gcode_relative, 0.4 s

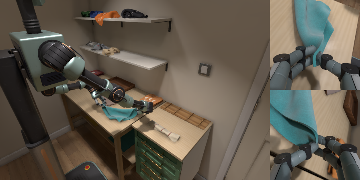R 593 -139 69, 26 75 -61, 55 40 73, 0, tips 0 -2 142, 12 8 146, -12 3 144. L 414 107 77, 17 -64 -75, -93 -35 8, 0, tips 0 7 143, 12 -6 145, -12 -6 145. Base. Camera -109 -893 816, 59 65 -48, 73 -68 -3

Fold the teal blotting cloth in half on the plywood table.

T1 G91 G1 X-0.2 Y-0.7 Z0.0 A0.0 B0.0 C0.0 S11.5
T1 M100 (thumb) 0.0 -17.7 6.6
T1 M100 (index) 0.0 13.5 4.5
T1 M100 (middle) 0.0 11.5 3.8
